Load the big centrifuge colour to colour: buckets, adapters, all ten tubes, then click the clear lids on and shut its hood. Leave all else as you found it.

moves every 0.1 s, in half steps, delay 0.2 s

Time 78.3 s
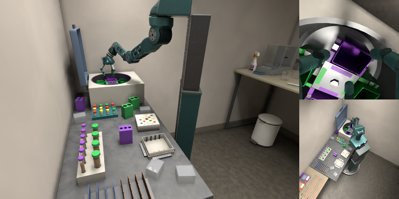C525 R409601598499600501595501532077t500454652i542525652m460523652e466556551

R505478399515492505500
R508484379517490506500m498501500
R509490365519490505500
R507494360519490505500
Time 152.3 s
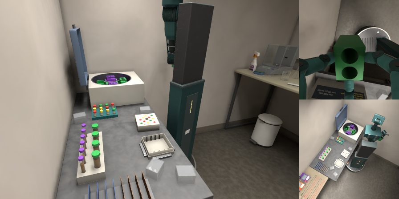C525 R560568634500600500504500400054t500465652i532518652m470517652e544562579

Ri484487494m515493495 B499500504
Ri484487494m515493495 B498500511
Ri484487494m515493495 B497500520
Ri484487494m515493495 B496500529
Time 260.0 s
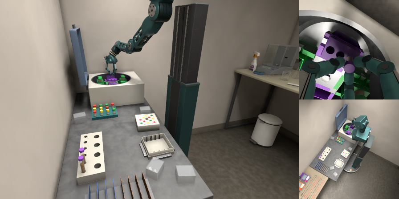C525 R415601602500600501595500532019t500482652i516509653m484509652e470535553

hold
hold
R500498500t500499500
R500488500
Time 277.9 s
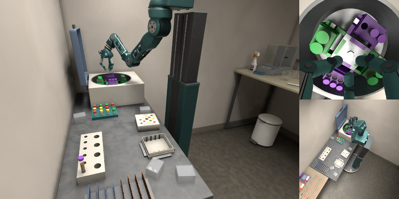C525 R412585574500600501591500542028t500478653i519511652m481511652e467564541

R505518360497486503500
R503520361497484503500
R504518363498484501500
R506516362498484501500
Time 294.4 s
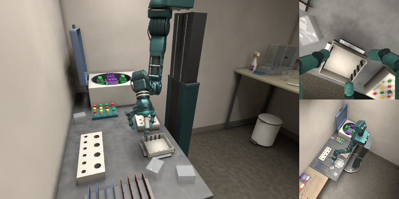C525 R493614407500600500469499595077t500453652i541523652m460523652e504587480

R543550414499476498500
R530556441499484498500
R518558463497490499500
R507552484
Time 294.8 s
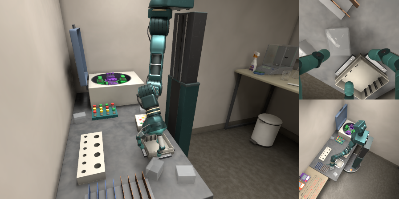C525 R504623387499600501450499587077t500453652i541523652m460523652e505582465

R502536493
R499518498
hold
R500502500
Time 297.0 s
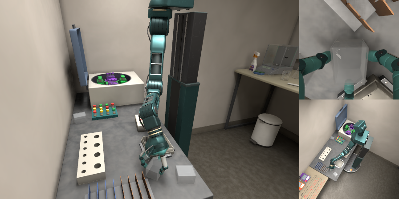C525 R506641381500600500446500584064t500460652i536521652m466520652e505580462

R500486500m519489494
R498472501
R496452506
R493436514500504500500
R480426531500512500500
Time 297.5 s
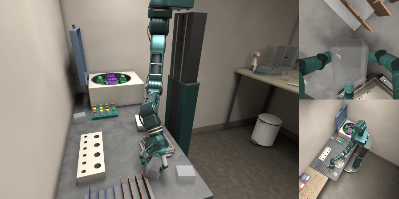C525 R506637381500600500446500584062t500461652i535520652m467519652e505581462

R467424552500520500500
R453426577500528500500
R442428594500534500500
R435434603502538499500
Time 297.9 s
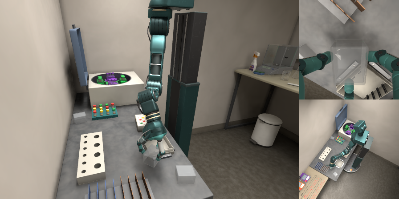C525 R502624387500600499453501588062t500461652i535520652m467519652e504583467

R432440606502540499500
R431448609503540501500
R430454611503542501500
R427464615503542501500i480487493
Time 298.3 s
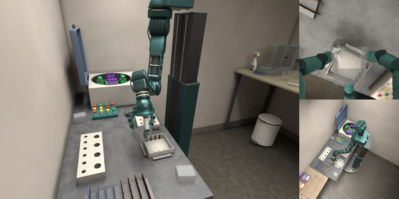C525 R490610407500600498477502597062t500461652i535520652m467519652e503586479

R425472616502544499500i480487493
R423478616502544499500i480487493
R421484617502544499500i480487493
R419488616504544499500i480486493
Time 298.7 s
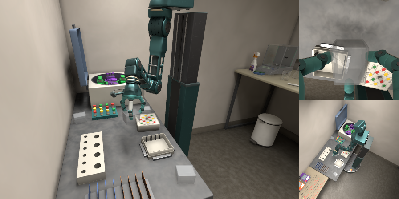C525 R475602430500600498507502600062t500461652i535520652m467519652e504588490

R418490614504544499500i480486493
R421490615504544499500i480486493
R422488619504546499500i480486493
R428486623503548501500i480486493
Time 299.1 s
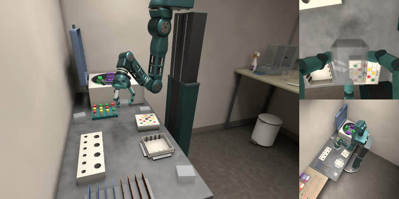C525 R458599454501600499537501593062t500461652i535520652m467519652e504588495

R433484625502548506500i480486493
R438484626503548507500i480486493
R438482626502548506500i480486493
R436480626501548504500i480486493
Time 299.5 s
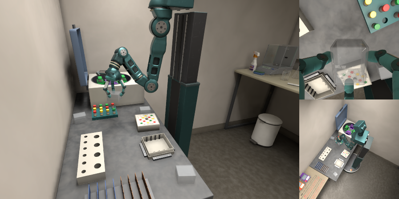C525 R442596482500600499569501572062t500461652i535520652m467519652e497588498

R431480626501546502500i480486493
R431476624500542500500i480486493
R433472623502540499500i480486493
R435468624501540497500i480486493
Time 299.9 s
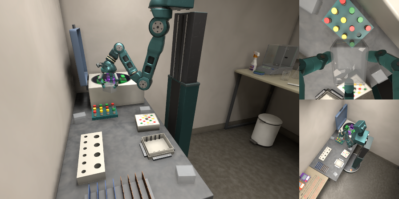C525 R431592504498600499587503549062t500461652i535520652m467519652e488586503

R437466624501538497500i480485493
R437464624501538497500i480485493
R434466623502538499500i480485493
R434472623502538499500i480485493
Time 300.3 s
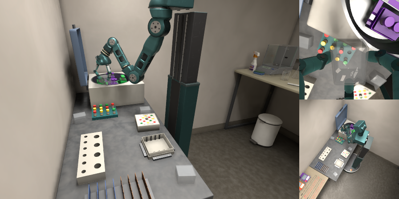C525 R417586529500600499597501523062t500461652i535520652m467519652e473579515

R437478617503536501500i481485493
R444488604503532501500i481485493
R453502587503528501500i481485493
R464522566503520501500i481485493
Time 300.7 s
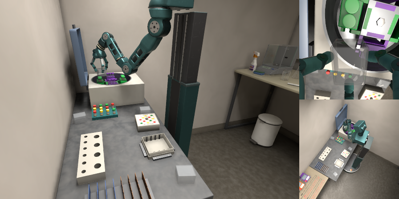C525 R403580556501600499600499494062t500461652i535520652m467519652e460565530

R475536546503514501500i481485493
R486538525i481485493
R495532509i481485493
R498520501501502502500i481485493
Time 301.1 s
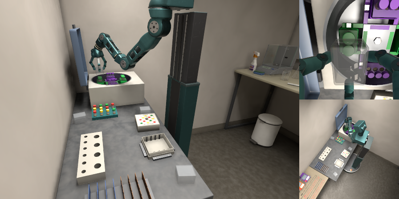C525 R397584568501600499598499481062t500461652i535520652m467519652e459562533

Ri481485493
R500500500501500502500i481484493
Ri481484493
Ri481484493
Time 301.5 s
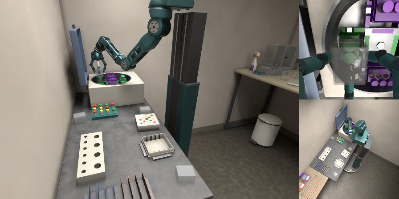C525 R396588569500600499598500480062t500461652i535520652m467519652e460563533

R498502501502500499500i481484493
R498508501i481484493
R497512499502502499500i481484492
R499514498i481484492
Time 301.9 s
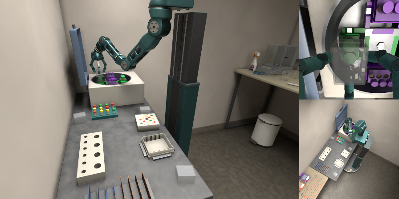C525 R396588569500600500598500480062t500461652i535520652m467519652e460564533

R500514500i481484493
R500518500i481484493
R500520500i481484493m518490494
R502524499i481484493
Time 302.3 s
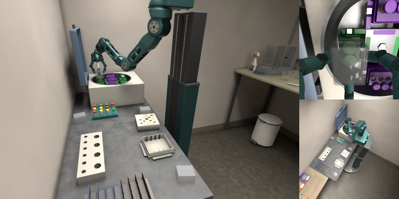C525 R395591569500600501598500479062t500461652i535520652m467519652e460565532

R500520500i481484493
R500518500i481484493
R500514500i481484493
R502512499i481484493
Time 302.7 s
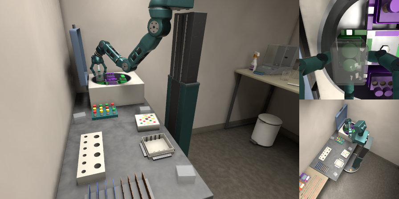C525 R395596569500600501598500479062t500461652i535520652m467519652e462566531

R502510499i481484493
R499512498i481484493
R499512498i481484493
R500512500i481484493
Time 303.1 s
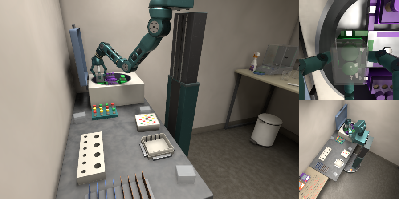C525 R396598569500600501598500479062t500461652i535520652m467519652e463567530

R500510500i481483493
R500510500i481483493
R500516500i481483493
R500520500i481483493m517490495
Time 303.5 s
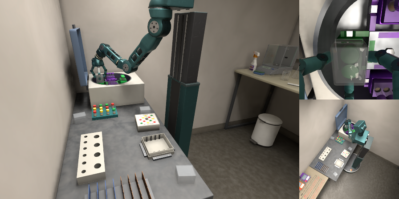C525 R395600569500600501598500479062t500461652i535520652m467519652e463567530

R500524500i481483493
R500526500i481483493
Ri480488494m519489494
hold
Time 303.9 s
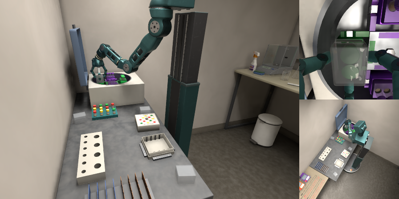C525 R396601569499600501598501479062t500461652i535520652m467519651e463568530

hold
R498514501
R500506500t500512497i484491496m514492496
R498506501t500504499i495497499m505497499
Rt500499500i501500500m499500500
R500506500t500499500
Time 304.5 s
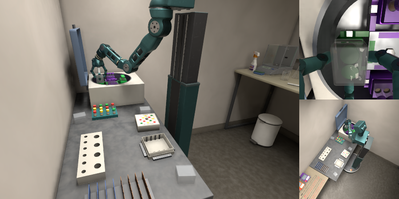C525 R396601569500600501598501479062t500461652i535520652m467519651e463568530

Rt500498500i501501500m499501500
Rt500498500i501501500m498501500
Rt500495500i504502500m496503500
Ri504502500
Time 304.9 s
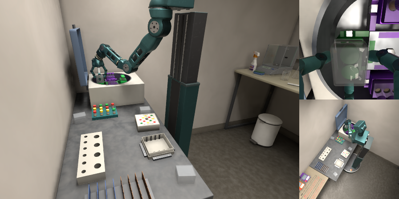C525 R396601569500600501598500479066t500459652i537521652m465520651e463568530

Rm496502501
Ri500500501
R500496500
R500486500
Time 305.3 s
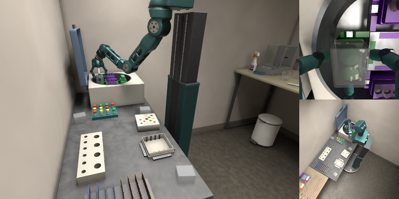C525 R395602569500600501598500479076t500454652i541524652m461523652e463568530

R500472500
R501454497500498500500
R505442491499496498500t500499500i501500499
R516446474499490498500
